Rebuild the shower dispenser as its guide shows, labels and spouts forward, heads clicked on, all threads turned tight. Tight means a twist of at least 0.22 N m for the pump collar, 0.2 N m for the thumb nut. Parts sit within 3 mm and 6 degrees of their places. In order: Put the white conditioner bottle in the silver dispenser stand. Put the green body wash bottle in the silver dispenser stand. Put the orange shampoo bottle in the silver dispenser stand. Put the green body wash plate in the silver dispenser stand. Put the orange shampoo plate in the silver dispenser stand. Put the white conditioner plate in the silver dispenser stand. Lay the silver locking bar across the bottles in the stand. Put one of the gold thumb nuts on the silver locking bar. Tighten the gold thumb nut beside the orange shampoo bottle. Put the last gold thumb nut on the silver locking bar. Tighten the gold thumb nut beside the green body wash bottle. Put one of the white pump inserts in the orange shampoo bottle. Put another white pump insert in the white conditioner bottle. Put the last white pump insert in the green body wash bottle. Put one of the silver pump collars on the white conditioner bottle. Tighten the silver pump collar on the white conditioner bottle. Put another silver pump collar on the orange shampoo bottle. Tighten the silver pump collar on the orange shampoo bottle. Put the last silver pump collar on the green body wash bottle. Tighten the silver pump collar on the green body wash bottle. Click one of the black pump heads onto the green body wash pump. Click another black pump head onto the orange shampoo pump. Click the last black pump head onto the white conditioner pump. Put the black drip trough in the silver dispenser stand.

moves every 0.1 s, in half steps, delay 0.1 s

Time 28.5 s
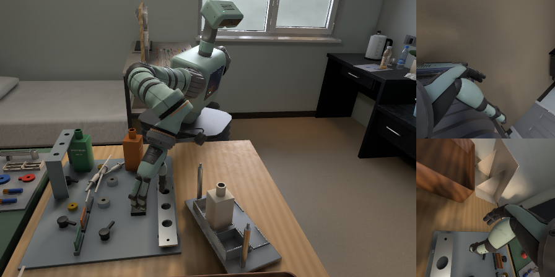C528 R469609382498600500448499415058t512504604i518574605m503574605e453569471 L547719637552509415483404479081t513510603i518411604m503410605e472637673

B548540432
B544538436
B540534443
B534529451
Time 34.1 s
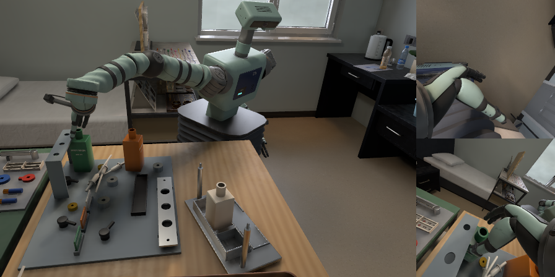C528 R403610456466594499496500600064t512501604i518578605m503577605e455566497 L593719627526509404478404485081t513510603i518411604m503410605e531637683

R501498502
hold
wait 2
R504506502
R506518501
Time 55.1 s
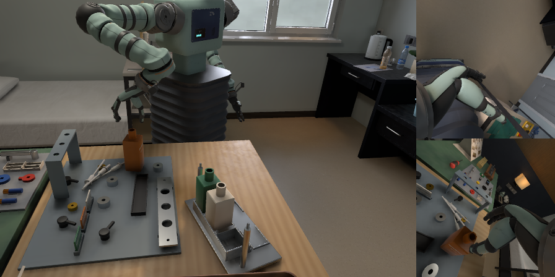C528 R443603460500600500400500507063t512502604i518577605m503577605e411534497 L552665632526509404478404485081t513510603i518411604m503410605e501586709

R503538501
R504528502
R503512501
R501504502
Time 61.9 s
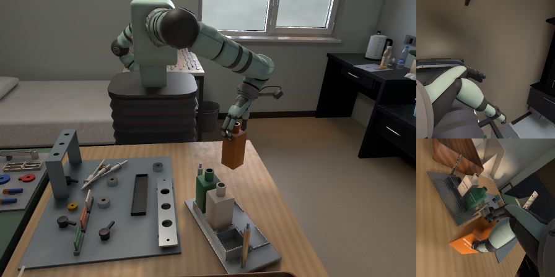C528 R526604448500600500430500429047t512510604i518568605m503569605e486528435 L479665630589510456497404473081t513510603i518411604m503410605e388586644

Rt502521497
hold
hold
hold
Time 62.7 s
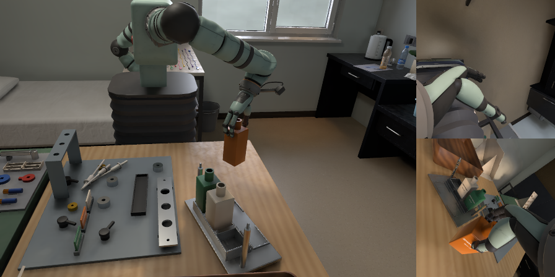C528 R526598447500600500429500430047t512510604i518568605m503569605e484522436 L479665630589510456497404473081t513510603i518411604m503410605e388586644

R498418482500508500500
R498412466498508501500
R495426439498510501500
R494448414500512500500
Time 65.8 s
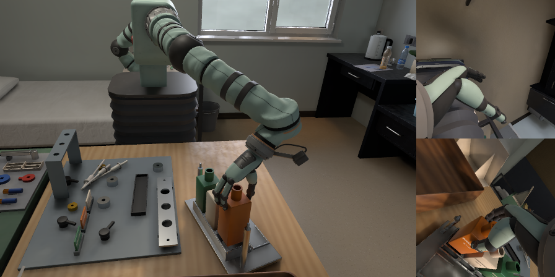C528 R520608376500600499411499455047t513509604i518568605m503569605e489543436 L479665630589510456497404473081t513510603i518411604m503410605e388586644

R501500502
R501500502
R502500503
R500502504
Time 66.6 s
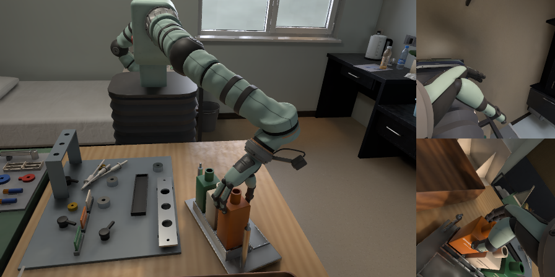C528 R520611376500600500411500455047t512509604i518568605m503569605e490545436 L479665630589510456497404473081t513510603i518411604m503410605e388586644

R501522502
R499526503
R499520503
R501510502
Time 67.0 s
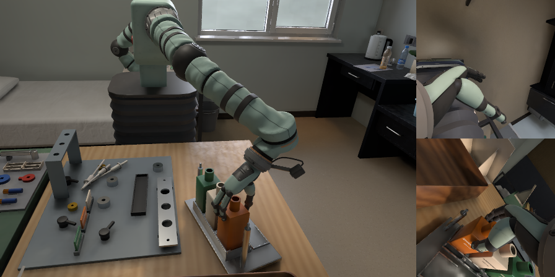C528 R520617376500600500411500455047t512509604i518568605m503569605e491549437 L479665630589510456497404473081t513510603i518411604m503410605e388586644

R501502502
R501500502
hold
R500498504
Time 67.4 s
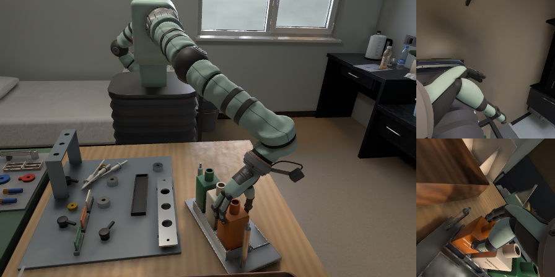C528 R520618376500600500411500455047t512509604i518568605m503569605e492550437 L479665631589510456497404473081t513510603i518411604m503410605e388586644

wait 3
Rt500511499i500493499m500497499
Rt500501500i500500501m500499500
Rt500499500i500501500m500501500
Rt500498500i500501500m500502500
Rt500498500i500502500m500502500
Rt500498500i500503500m500503500
Rt500496500i500505500m500504500
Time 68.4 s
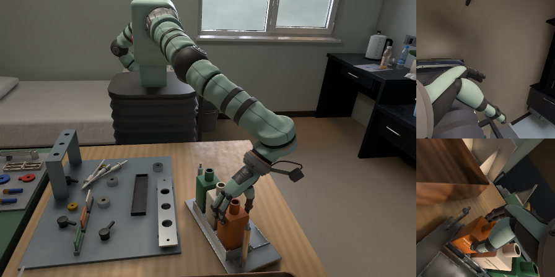C528 R520618376500600500411500455053t512506604i518572606m503572605e492550437 L479665630589510456497404473081t513510603i518411604m503410605e388586644

Rt500497500i500503500
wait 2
Rm501500500
hold
R501490502
R501480502
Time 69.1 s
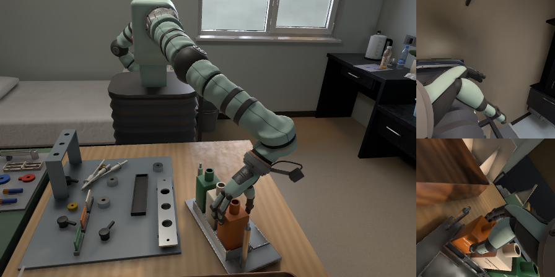C528 R520618376500600500411500455059t512504604i518575606m504575605e492550437 L479665630589510456497404473081t513510603i518411604m503410605e388586644

R501464502
R499450503
R499436503
R499426503
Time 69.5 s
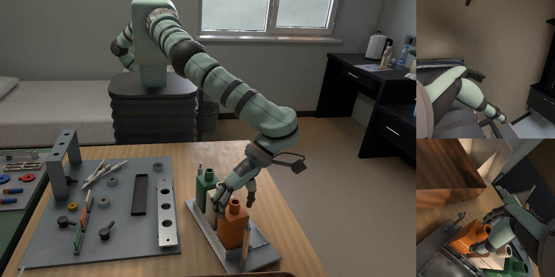C528 R520610376500600500411500455059t512503604i518575606m504575605e489542436 L479665630589510456497404473081t513510603i518411604m503410605e388586644

R500426504
R501434502
R501448502
R501464502
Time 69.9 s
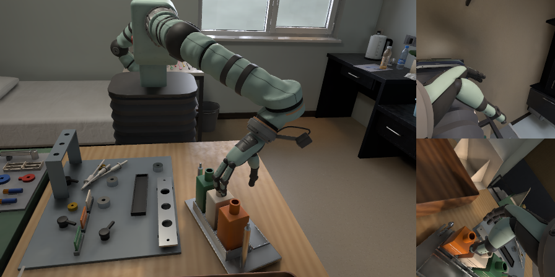C528 R520595376500600500411500455059t512503604i518575606m504575605e487533435 L479665631589510456497404473081t513510603i518411604m503410605e388586644

R501478502
hold
hold
hold
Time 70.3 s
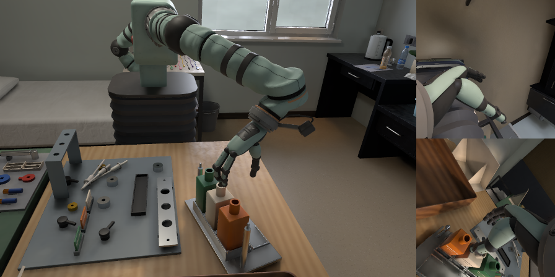C528 R520592376500600500411500455059t512503604i518575606m504575605e487532435 L479665630589510456497404473081t513510603i518411604m503410605e388586644

B497502500
B488507501
B475515502
B464522503
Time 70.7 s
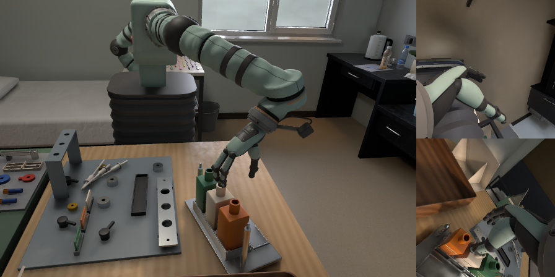C528 R518593378499600500411499455059t512503604i518575606m504575605e481531438 L475665632589511456498404472081t513510603i518411604m503410605e382586646

B456527503
B451530503
B451530503
B455527504
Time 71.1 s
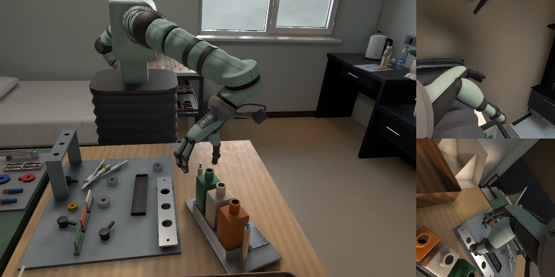C528 R494591389500600500411500454059t512503604i518575606m504575605e460531447 L449665643590509457497404473081t513510603i518411604m503410605e359586655

B462523503
B472517502
B485509501
hold
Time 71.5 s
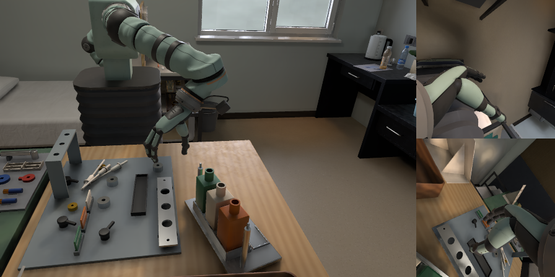C528 R481591395500600499411500454059t512503604i518575606m504575605e448532453 L435665649590509458497404473081t513510603i518411604m503410605e345586660

hold
hold
hold
hold
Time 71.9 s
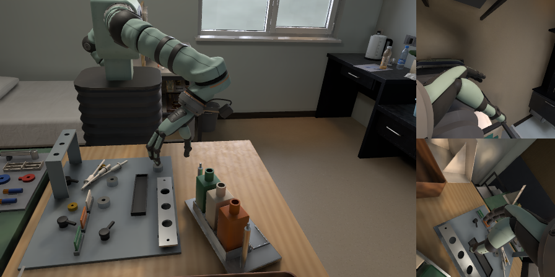C528 R484592394499600500411500454059t512503604i518575606m504575605e448532453 L437665648590510458498404473081t513510603i518411604m503410605e345586660

hold
hold
hold
hold
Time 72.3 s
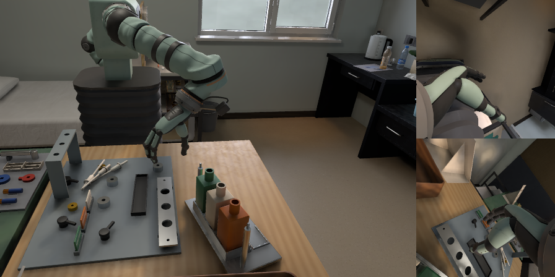C528 R482591395500600500411500454059t512503604i518575606m504575605e448532453 L436665648590509458497404473081t513510603i518411604m503410605e345586660

hold
R499500498499496503500
R485508488496484509500
R471522473496468517500e493502497
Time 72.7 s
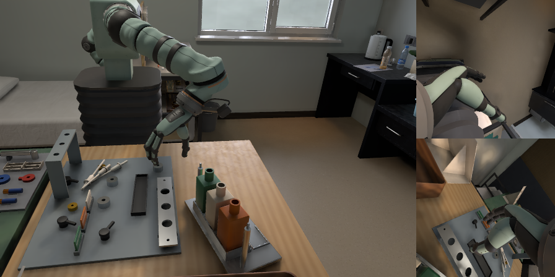C528 R481593393497600499414497449059t512503604i518575606m504575605e448532453 L436665648590510458498404473081t513510603i518411604m503410605e345586660

R458536460497452525500e493498497
R446548451500440533500e486500497
R432558448504434537500e485502495
R418566452511430540500e483500496
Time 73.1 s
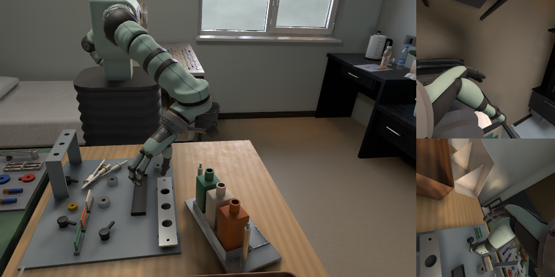C528 R469604382475597494446481418059t512503604i518575606m504575605e445532452 L436665648590510458498404473081t513510603i518411604m503410605e345586660

R405564460515430540500e478496495
R393558472522436538500e476494496
R389548484524444535500e481494496
R396538492524454527500e486496497
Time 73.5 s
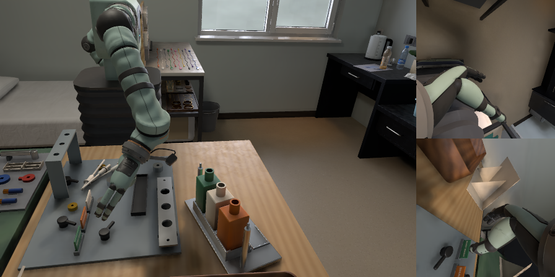C528 R445617375452587490496486401059t512503604i518575606m504575605e441531451 L436665648590510458497404473081t513510603i518411604m503410605e345586660

R413524500521464522500
R437512504517476515500
R463504504510488508500
R486498504
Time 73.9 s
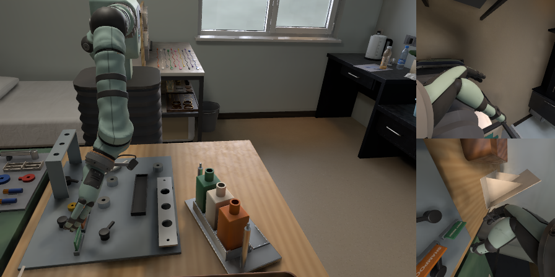C528 R430621375444582490516500401059t512503604i518575606m504575605e438530451 L436665648590510458497404473081t513510603i518411604m503410605e345586659

hold
R504496502500500500500
hold
R502498503
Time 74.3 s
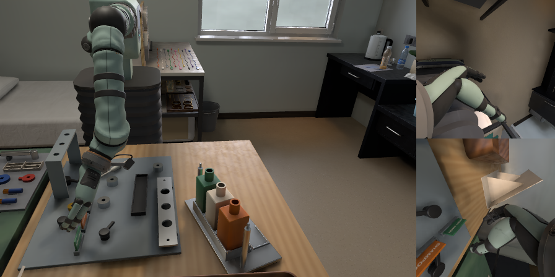C528 R430621375444582490517500401059t512503604i518575606m504575605e438530451 L436665648590510458497404473081t513510603i518411604m503410605e345586659

R502508503
R502518503498498501500
R502520503
R501520502500500500500
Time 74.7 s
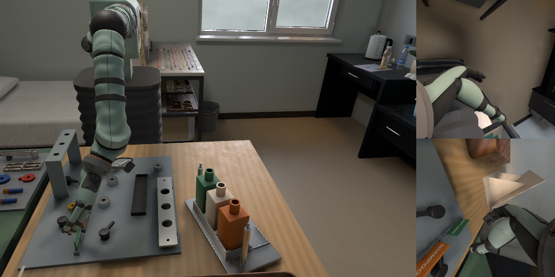C528 R430625375444582490518500402059t512503604i518575606m504575605e438533450 L436665648590510458497404473081t513510603i518411604m503410605e345586659

R503512501
R502504503
R502498503
hold
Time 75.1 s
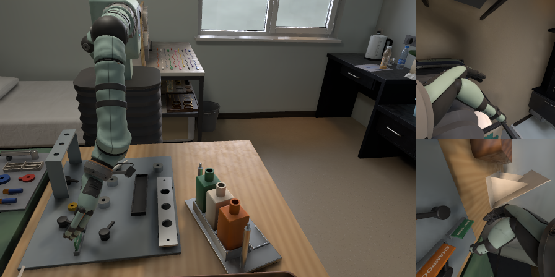C528 R430627375444582490517500402059t512503604i518575606m504575605e438536450 L436665648590510458497404473081t513510603i518411604m503410605e345586659

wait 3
Ri500501500
Rt501497500i499505500m500489497
Rt501492500i497510500m500471483
Rt501489500i496511499m501465468
Rt500489499i496507499m501473465
